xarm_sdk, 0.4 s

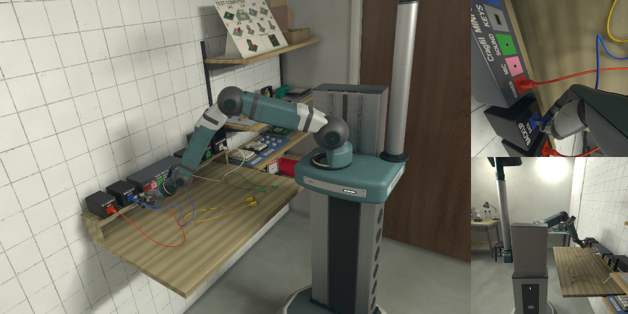R 418 -661 926, 56 -83 5, -6 -11 -99, 0, tips 15 37 124, 16 56 125, 6 45 63. Base. Camera 1056 431 1589, -69 -60 -40, -61 78 -11
arm.set_servo_cartesian([417.8, -661.1, 925.5, -86.9, -6.5, -146.4])
arm.set_gripper_position(0)
arm.move_thumb(14.9, 37.4, 124.3)
arm.move_index(16.0, 55.8, 125.4)
arm.move_middle(6.4, 44.7, 62.5)
base.move(0.0, 0.0, 0.0)

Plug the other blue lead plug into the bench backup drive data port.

arm.set_servo_cartesian([417.8, -656.0, 925.4, -86.9, -6.5, -146.4])
arm.move_thumb(18.4, 52.6, 119.2)
arm.move_index(18.2, 41.3, 119.8)
arm.move_middle(6.3, 44.7, 62.4)
base.move(-0.1, 0.0, 0.0)
